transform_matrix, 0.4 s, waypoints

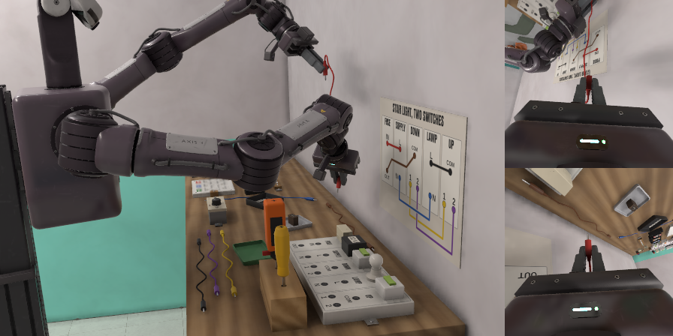R 726 -12 182, 43 50 -75, -63 76 14, 10. L 704 35 483, 37 -64 -67, 87 50 0, 10. Base. Camera 8 -1151 546, 37 90 -23, 92 -39 -5
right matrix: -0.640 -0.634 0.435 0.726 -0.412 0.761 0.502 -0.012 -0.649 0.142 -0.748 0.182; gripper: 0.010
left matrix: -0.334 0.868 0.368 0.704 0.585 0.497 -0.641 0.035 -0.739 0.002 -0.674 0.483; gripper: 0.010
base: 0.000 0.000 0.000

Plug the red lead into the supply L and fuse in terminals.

right matrix: -0.598 -0.783 0.170 0.673 -0.506 0.534 0.677 -0.073 -0.621 0.319 -0.716 0.172; gripper: 0.000
left matrix: -0.586 0.763 0.273 0.655 0.589 0.632 -0.504 0.008 -0.557 -0.135 -0.819 0.347; gripper: 0.000
